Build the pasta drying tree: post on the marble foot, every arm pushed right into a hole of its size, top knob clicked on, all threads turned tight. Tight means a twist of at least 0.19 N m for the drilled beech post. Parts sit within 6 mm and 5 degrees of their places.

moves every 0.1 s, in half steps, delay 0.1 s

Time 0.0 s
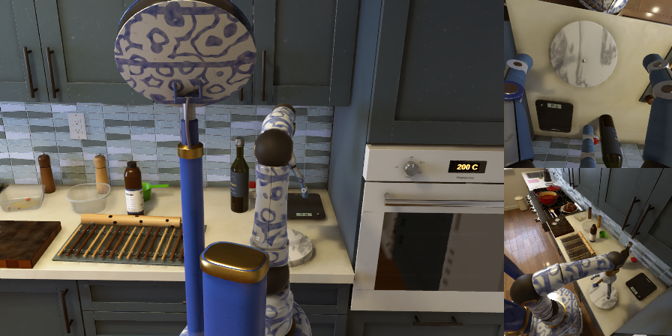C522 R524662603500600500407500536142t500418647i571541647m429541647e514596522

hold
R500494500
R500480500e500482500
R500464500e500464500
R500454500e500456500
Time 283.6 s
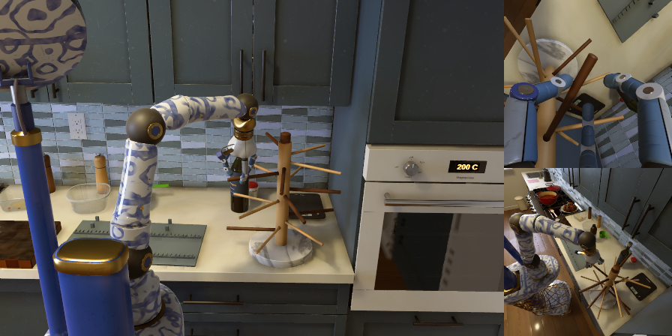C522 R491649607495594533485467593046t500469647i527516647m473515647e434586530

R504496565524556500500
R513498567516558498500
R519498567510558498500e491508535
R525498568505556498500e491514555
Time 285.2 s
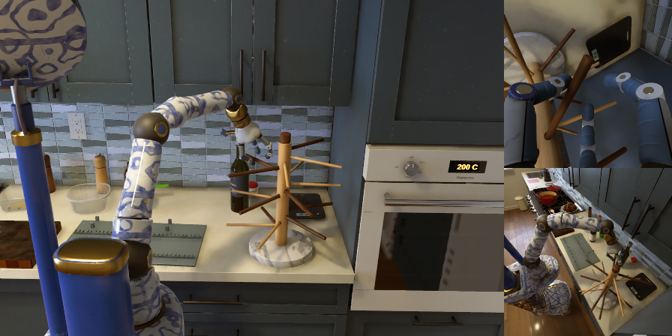C522 R506647639537588529570453553046t500469647i527516647m473515647e432597557

hold
hold
R491476492
R479452482498498499500
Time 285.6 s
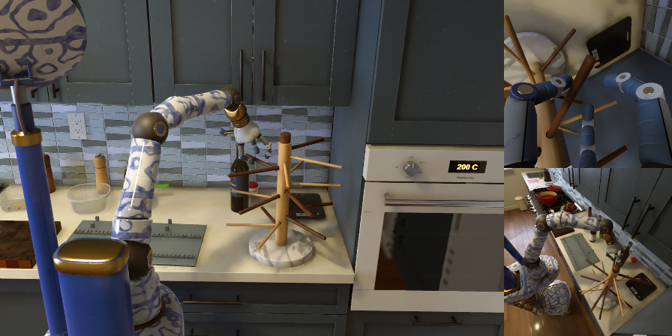C522 R506645638537588529570453553046t500470647i527516647m473515647e432596556

R470430469493484497500
R468422462486466496500t500499500
R473428458480452496500
R479442458476444494500
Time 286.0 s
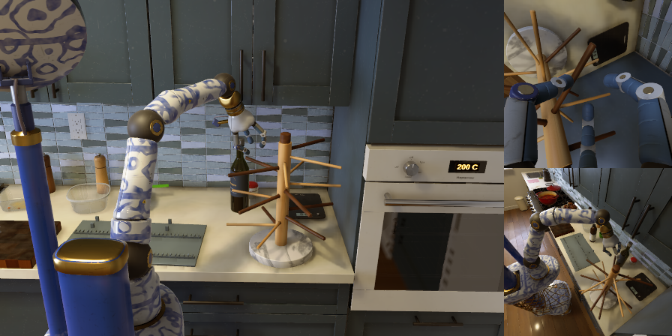C522 R500631632535589529559455567046t500470647i527516647m473515647e431592548

R482456457475438493500
R485466454475438493500
R488474451475438493500
R491482450475440493500
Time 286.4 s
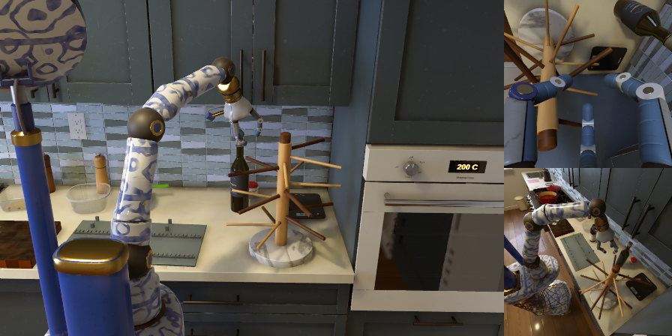C522 R496622623527592527520467592046t500469647i527516647m473515647e433590543

R491488450475440493500
R494492449475438493500
R497496451474438495500
R500500450474440495500
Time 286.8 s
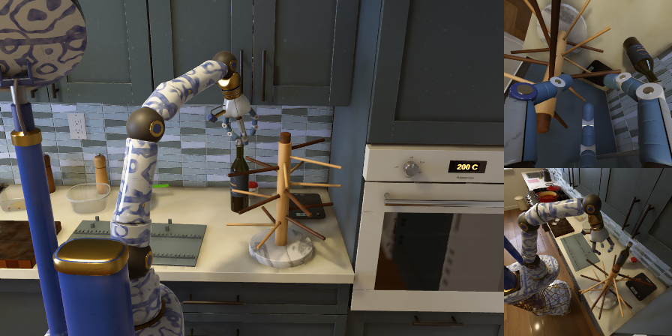C522 R494620612521595521475485595046t500469647i527516647m473515647e434588538

R504502451476440494500
R506500450476440494500
R513500451475440491500
R517500451475440491500
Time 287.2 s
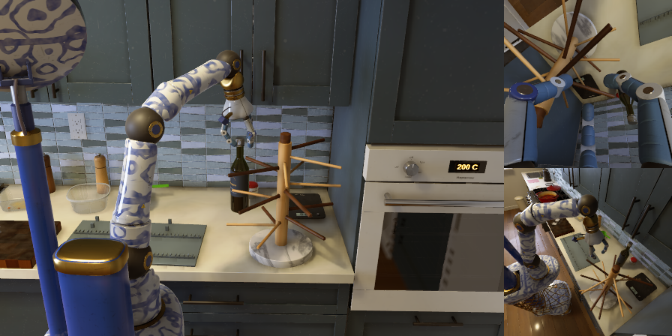C522 R495620601518598513435502576046t500469647i527516647m473515647e434587534

R522500449475440493500
R529500447475440493500
R540500448475440491500
R548502445477442492500
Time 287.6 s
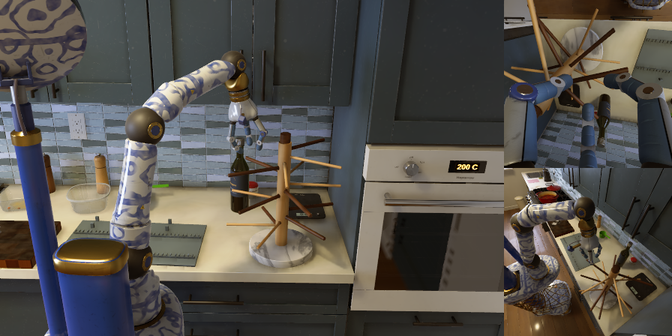C522 R501620589520598504409517538046t500469647i527516647m473515647e435587532

R559514439481454494500
R568532438486470496500
R567558451493486497500
R557578468
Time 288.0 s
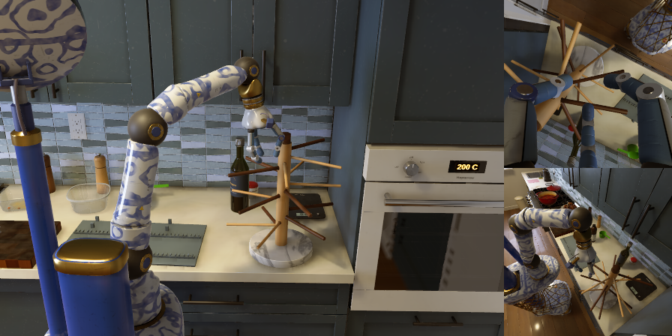C522 R516627575523597498403523507046t500469647i527516647m473515647e437587530

R539576486
R519562497500502500500
R482538505501516503500
R451514513503532508500
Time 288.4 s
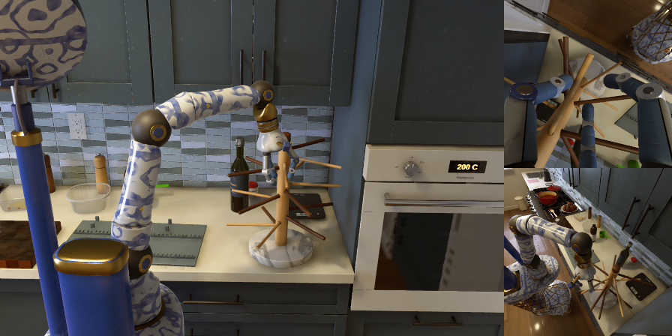C522 R521640574522598498403522508046t500469647i527516647m473515647e438587530

R438500523503546512500
R439498530504552515500
R442498538508556517500
R445496541510556517500
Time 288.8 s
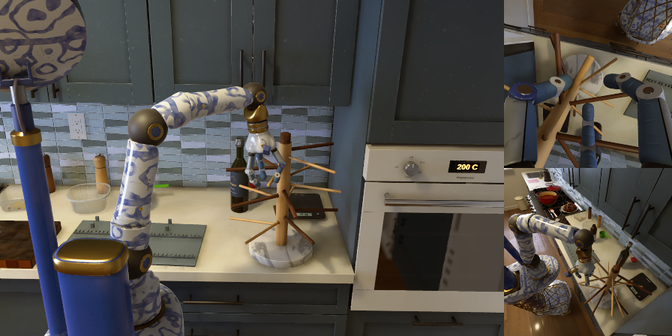C522 R508641579512599495410513541047t500469647i527516647m473515647e436587531

R449496548510556517500
R455496553513556516500
R463496556515556515500
R466498557516554513500
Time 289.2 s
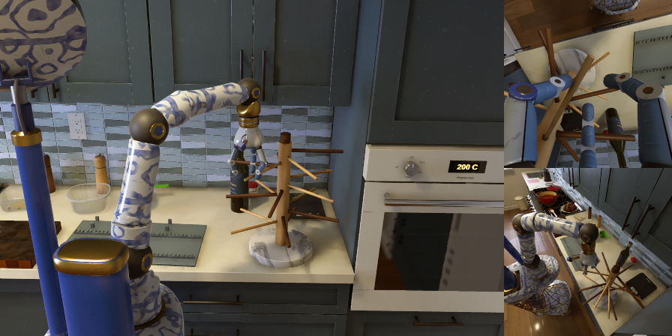C522 R497640589500600501434500575047t500469647i527516647m473515647e437588535

R474498561518554510500
R479496563518554508500
R486496557517550507500
R491498551513542506500
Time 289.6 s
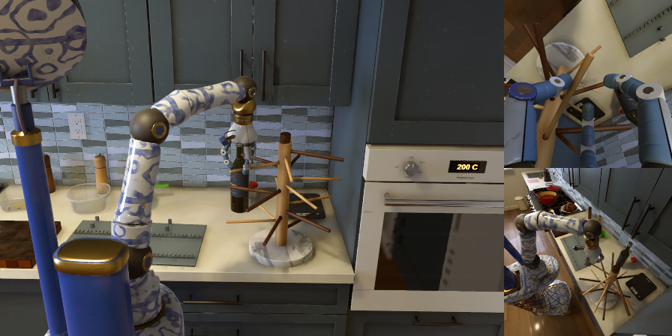C522 R492639602496599513470486594047t500468647i527516647m473515647e436589538

R496498540510532502500t500502500
R498498530509522500500t500503499
R500498520506514501500t500504499e492500508
R501500513504510500500
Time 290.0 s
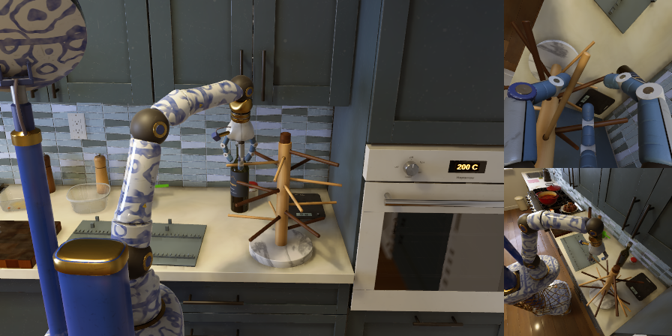C522 R491639610498598520491479597048t500467647i527516647m473515647e436589539

Rt500504499
Rt500505499
R500498500500500500500
hold
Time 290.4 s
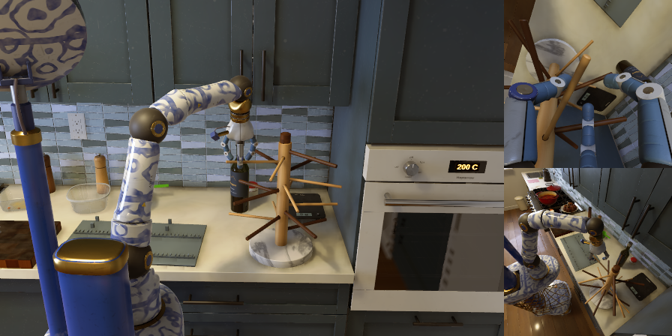C522 R491639611499598522494478597046t500469647i527516647m473515647e435589540

R501500498
R501500487
R503498477
R502498481t500500499
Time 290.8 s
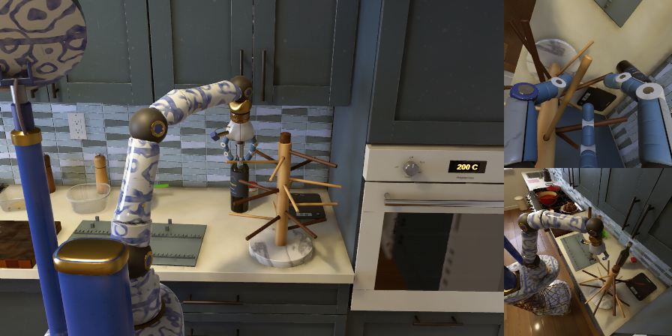C522 R491639610499598522494478597045t500471646i527516647m473515647e435588538

R501500494t500498500
hold
Rt500498501
R501500503
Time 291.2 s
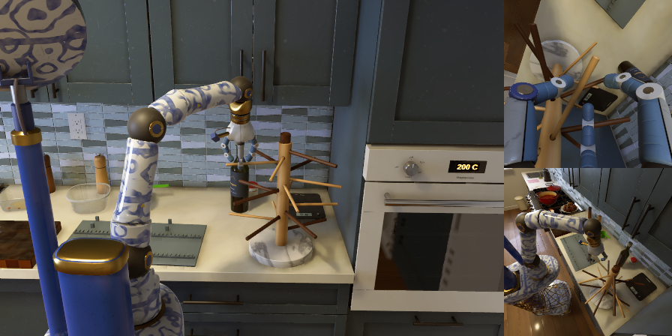C522 R491639608499598522494478597046t500470646i527516647m473515647e435588537

R499500522502508501500
R498498540504516502500
R499500537504514500500
R500500520503510499500
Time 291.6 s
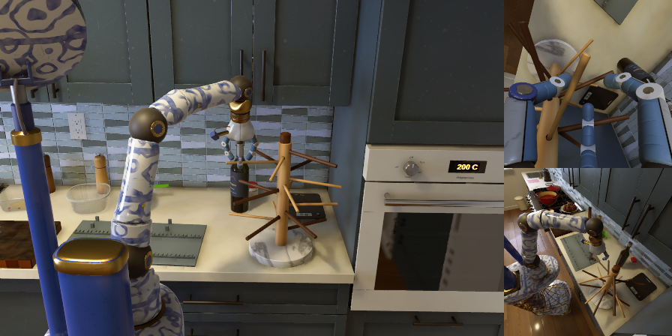C522 R491639614500597523502477597048t500467647i527516647m473515647e435589541

R499498508t500504499
Rt500506499
Rt500508498
Rt500509498
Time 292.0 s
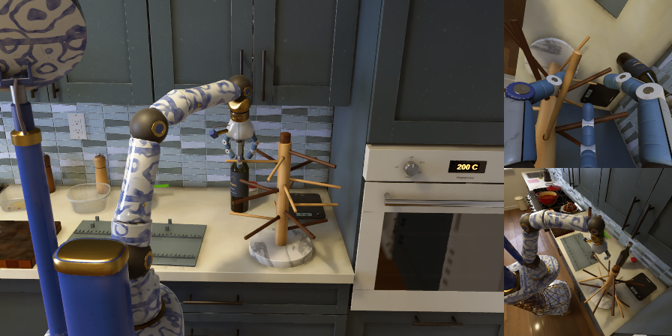C522 R491639615501597524504476597050t500463648i527516647m473515647e435590541

R499500502t500510498
R500500491t500511497
R499500482t500512497
R500498485
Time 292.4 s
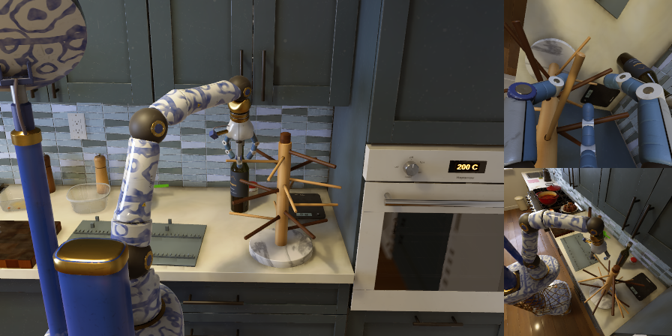C522 R491639613501597524504476597045t500472646i527516647m473515647e434589539

hold
hold
R500500500t500502499
R500496500t500500499i501501500m498501500
R498478495t500493500i506503500m494504500
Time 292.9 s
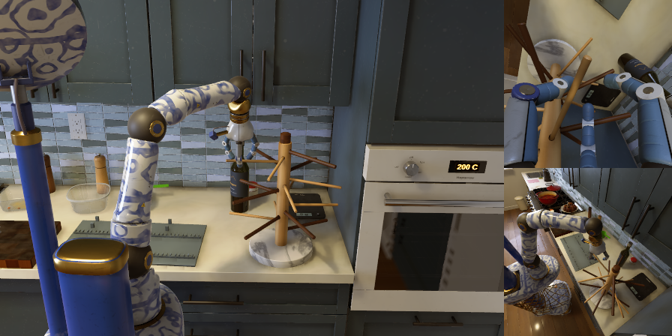C522 R491639612501597524504476597044t500473646i527516647m473515647e434588538

R497460488t500491500
R485448478t500493500
R472448470m498501500
R450458459t500498501
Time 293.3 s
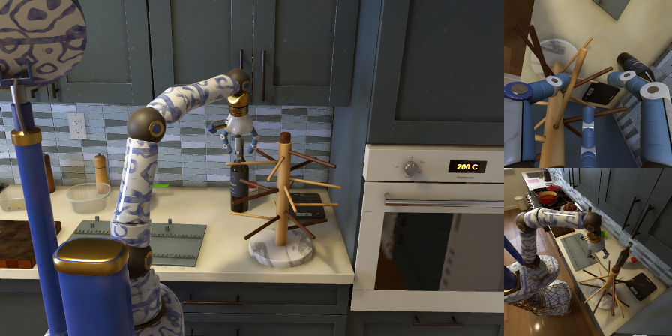C522 R489630609501597524504476597059t500463646i533519647m468519647e433587534

R437472453
R442484457
R458490471
R478494486499500502500
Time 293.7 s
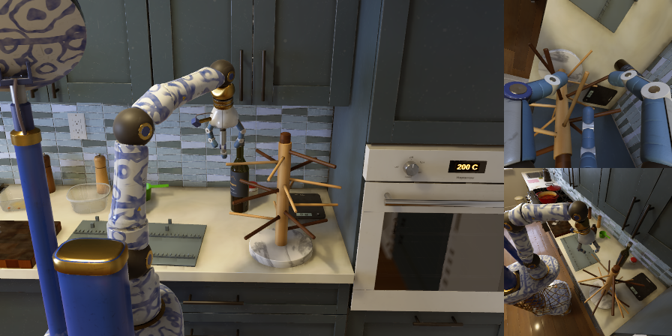C522 R477624599502597524504476597060t500462647i533519647m467519647e428584520

hold
hold
hold
R494494499500512504500t500495500i504503500m495503500
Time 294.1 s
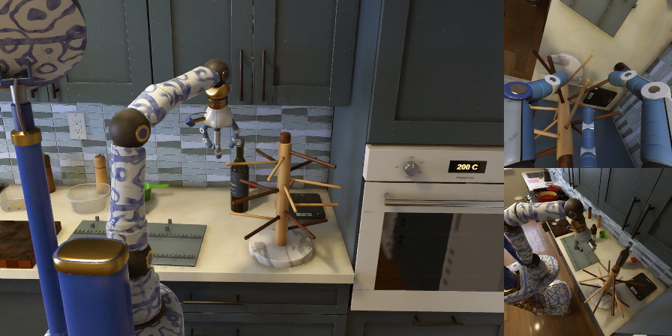C522 R476624599501597524504476597060t500462647i533519647m467519647e428584520

R488488497499526506500t500490500i509505500m491505500
R484484497500536509500
R482484496500540511500
R484484497500538509500
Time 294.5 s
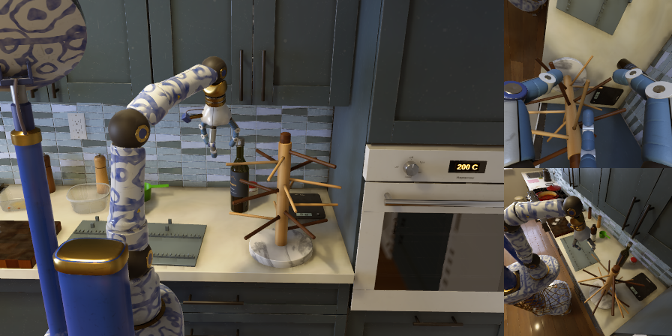C522 R473622598501597524525477594077t500453647i540523647m460523647e428584518

R488486497501530507500
R493490497500518504500
hold
hold
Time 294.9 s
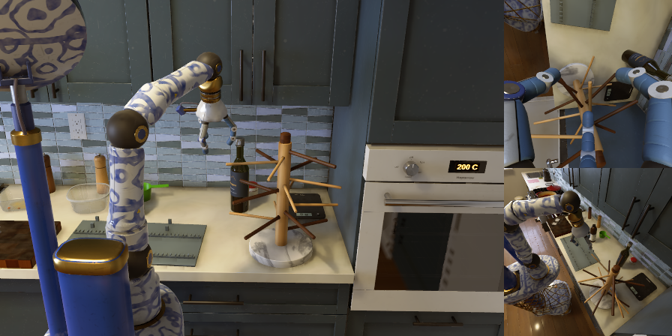C522 R471619598501597524543478587080t500452647i542524647m459524647e428584518

hold
hold
R500500500
hold
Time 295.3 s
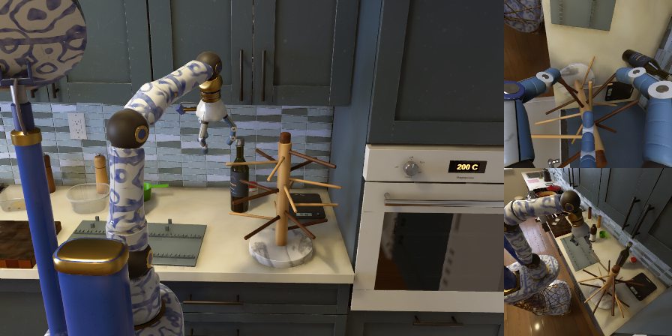C522 R471619598501597524543478587080t500452647i542524647m459524647e428584518

hold
hold
hold
hold
